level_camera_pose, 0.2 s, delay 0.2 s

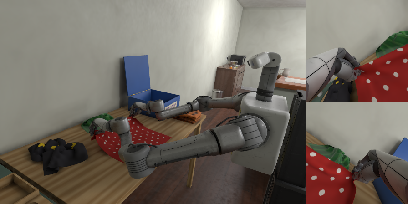R -113 562 1401, -46 85 27, -74 -53 42, 0, tips 17 44 135, 26 56 136, 8 58 135, -12 51 131. L -297 562 1080, -46 85 26, 74 53 -42, 0, tips 19 -50 132, 26 -61 136, 7 -59 136, -11 -53 132. Base. Camera 1426, 2 31 95, 100 -7 0
R472640600454585527426447542000t500500500i500500500m500500500r500500500 L426641520454585526574553458000t500500500i500500500m500500500r500500500 B500500500

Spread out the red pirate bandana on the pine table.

R468643602454585526427447542000t507545474i492473486m498487493 L422643522454585527574553458000t504468481i494526488m499514493r500499500
